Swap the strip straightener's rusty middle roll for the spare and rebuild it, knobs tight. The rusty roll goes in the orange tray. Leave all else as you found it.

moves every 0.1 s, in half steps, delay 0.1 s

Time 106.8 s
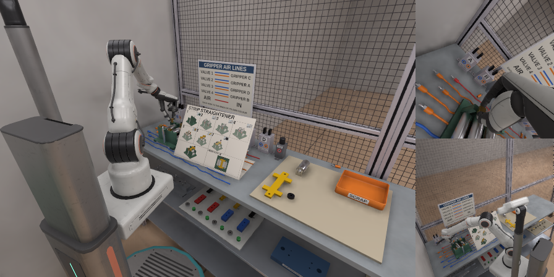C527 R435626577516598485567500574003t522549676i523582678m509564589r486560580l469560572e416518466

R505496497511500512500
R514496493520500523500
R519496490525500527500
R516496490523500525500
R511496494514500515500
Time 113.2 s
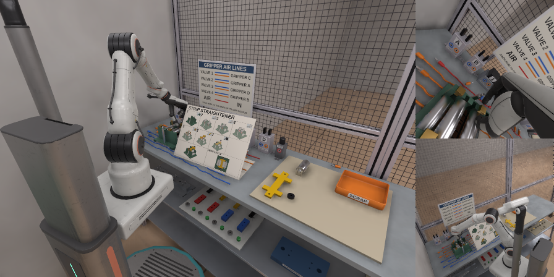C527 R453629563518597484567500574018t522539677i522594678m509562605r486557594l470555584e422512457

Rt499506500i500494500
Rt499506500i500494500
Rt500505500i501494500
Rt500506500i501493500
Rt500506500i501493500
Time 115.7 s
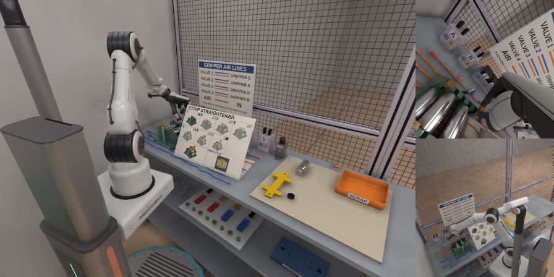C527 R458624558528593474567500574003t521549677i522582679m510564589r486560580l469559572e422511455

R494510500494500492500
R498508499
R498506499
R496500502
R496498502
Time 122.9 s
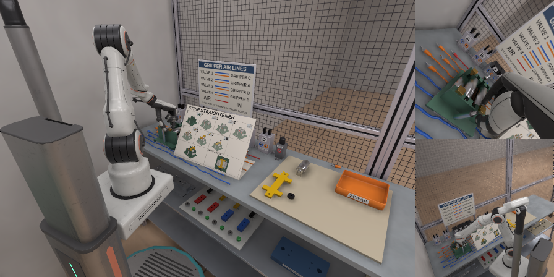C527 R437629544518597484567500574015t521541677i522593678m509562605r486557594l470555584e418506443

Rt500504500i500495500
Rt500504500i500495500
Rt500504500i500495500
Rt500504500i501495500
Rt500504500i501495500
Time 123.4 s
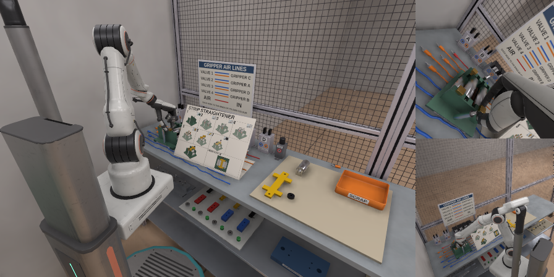C527 R437629544518597484567500574005t522547677i522586678m509562605r486557594l470555584e418506442

Rt500504500i500499500
Rt500504498i500494498m500500499
Rt501510496i502488496m500500496r500501496l501501497
Rt501516494i503482493m500499495r500500496l501501496
Ri503483494m500500495r500500496
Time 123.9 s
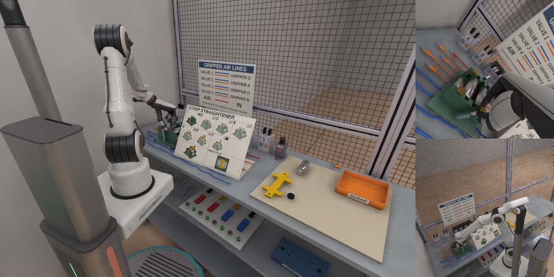C527 R437629544518597484567500574002t522549676i522584678m509562603r486558592l470556583e418506442

Rm500500495r500500496l501501496
Rm500500496r500500496
Rm500500496r500500496l500501497
Rm500500496r499501496l500501497
hold
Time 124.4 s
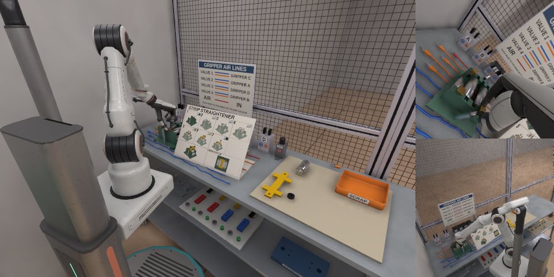C527 R437629544518597484567500574002t522550676i523583678m509562596r486557586l470557577e418506443

R501488496m500500496r500501496l500501497
R501476496m500500496r500501496l500501497
R501470496
R503474497m500501497r499502498l500501498
R513482488
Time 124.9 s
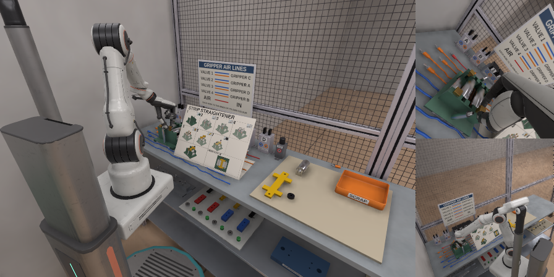C527 R437625543518597484567500574002t522550676i523583678m510562591r486559580l469559573e419505440

R527490475
R530496478492502493500
R523500491484502481500
R510506504480500477500
R498508509481498479500
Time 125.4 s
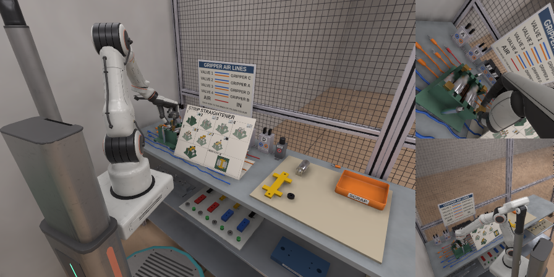C527 R443623540525594477568500574002t521550676i523583678m510563589r486560580l469560572e419505439

R495510509488500487500
R497512503
R500508500t502516496m500501499r500502499
R498502499
R497500500
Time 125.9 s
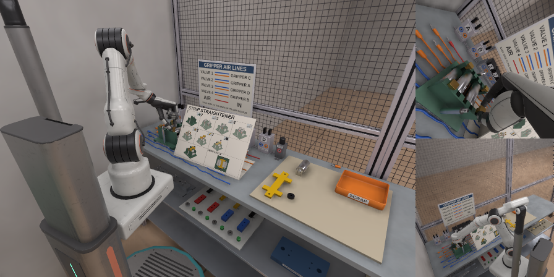C527 R443626541532590470568500574003t522550676i523583678m510564589r486561579l469560572e417508448

R496500502
R500498494508498507500
R505494488518500519500
R510492482525500527500
R510494482525500527500
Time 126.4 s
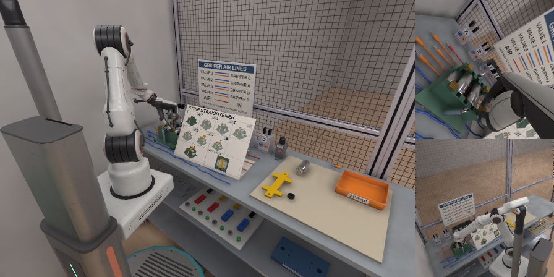C527 R442626541525594478567500574003t522550677i523583678m510564589r486561579l469560572e418506444

R506496484516500519500
R504498490
R501502496498500499500
R498502499495500493500
R497502500495502493500
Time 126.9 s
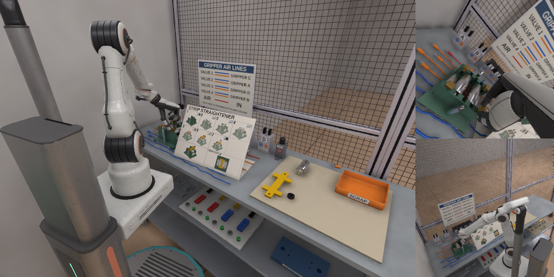C527 R443626539516598486567500574003t522550677i523583678m510564589r486561579l469560572e421503435

R500504500
hold
hold
hold
R501502498
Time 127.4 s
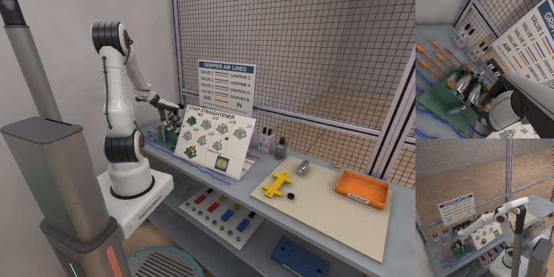C527 R443627539518597484568500574003t522550677i523583678m510564589r486561579l469560572e420504437

R501508498
R503510497t503516495
R503508497
hold
hold
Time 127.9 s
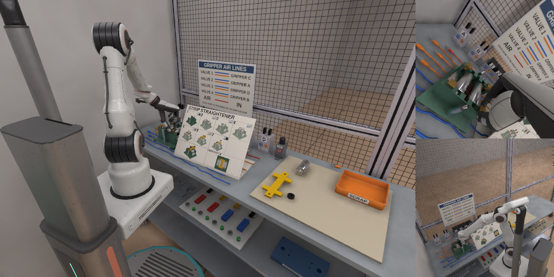C527 R443629539518597484568500574003t522550677i523583678m510564589r486561579l469560572e420504439

hold
hold
hold
Rt501508498i501492498
Rt500499500i500499500
Ri500501500
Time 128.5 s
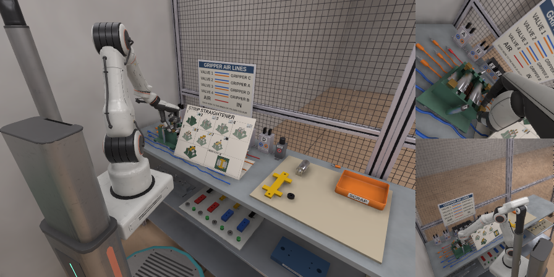C527 R443629539518597484568500574003t522550677i523584678m510564589r486561579l469560572e420504439

R501500498t500498500i500501500
Rt500498500i500502500
Rt500498500i499503500
Rt500491500i499509500m500498506r500498505l501498505
Rt500491500i499509500m500499506l500498504
Rm499498511r500497510l501497508
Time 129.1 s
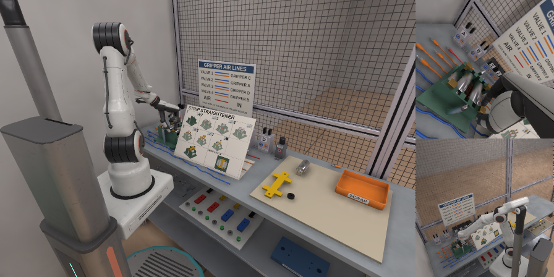C527 R443629539518597484568500574013t522542677i522591678m510563592r486560582l469558574e420504439

Rm499500507r500499506l500499505
Rm499501506r500500505l500500505
Rm500500503r500500503l500500502
Rm500500503r500500503l501500502
Rm500500503l501500502
Rm500500503r500499502l501500502
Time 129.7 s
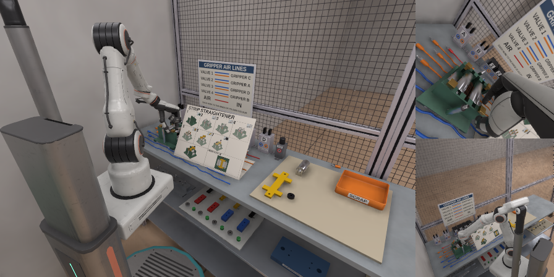C527 R443629539518597484568500574020t522537677i522596678m509562602r486558591l469557582e420504439

Rm500500503
Rr500499502l500499501
R500482497
R501452498500504500500l501499501
R503438503500514503500
R502448507502526504500
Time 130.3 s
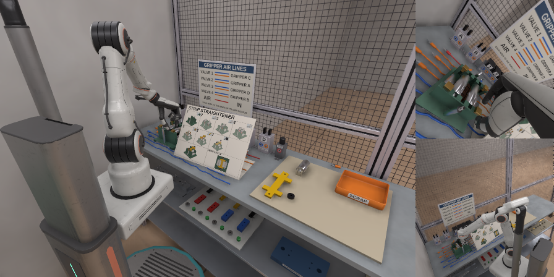C527 R443623539517597484570500572020t522537677i522596678m509562605r486557594l470555584e420504436

R502468510503534505500
R504486511503536505500
R506496508502532504500
R503498505500524503500
R502498501500516503500
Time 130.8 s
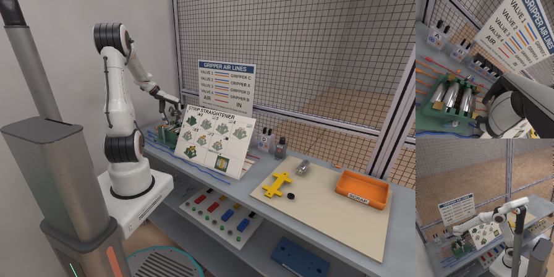C527 R443617542507598483587502548020t522537677i522596678m509562605r486557594l470555585e420505440

hold
R501500498
hold
R501498498
Rt500498500i500502500m500500501
Rt499487502i501516503m499501514
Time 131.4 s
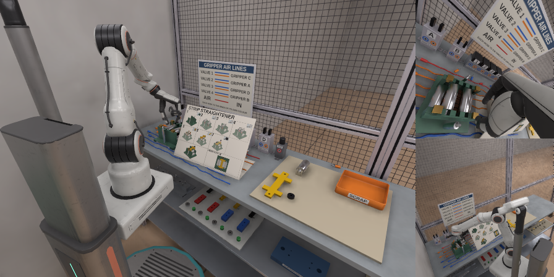C527 R443617542506598483590503544020t522537677i522596678m509562605r486557594l470555585e420506442

Rt499469503i502532503m497517547
Rt500457500i506543499m496557567
Rt501460496i509535496m498575556
Ri509522496m503566526
Rt500489497i506509498m504537504
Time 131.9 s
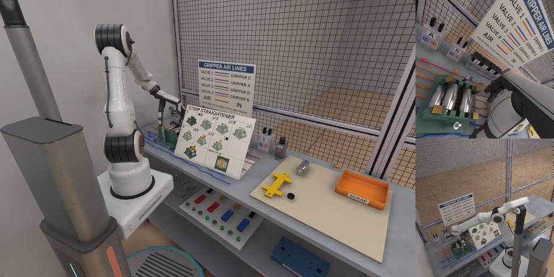C527 R443617542506598483590503544122t521491677i529644678m505624678r486557594l470555585e420506442

Rm503516499
hold
Rt500509502i501497501m500496500
Rt500514502i500491501m500489500
Rt500516501i500489501m500488500
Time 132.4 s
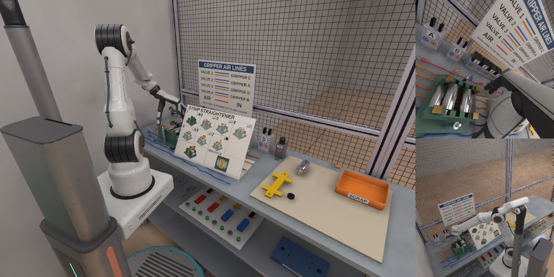C527 R443617542506598483590503544136t521489676i534647678m509645678r486557594l470555585e420506442

Rt500511500i500489500m500488500
Rt500509500i500490500m500488500
Rt500511500i500489500m500488500
Rt500512500i500490500m500488500
Rt500510500i500490500m500488500
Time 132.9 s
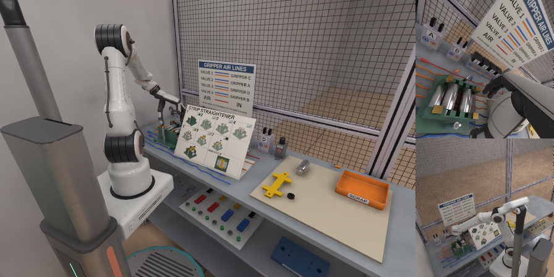C527 R443617542506598483590503544096t521509677i533628678m509625678r486557594l470555585e420506442

Rt500509500i500490500m500488500
Rt500509500i500489500m500488500
Rt500509500i500489500m500488500
Rt500509500i500489500m500488500
Rt500509500i500488500m500495500
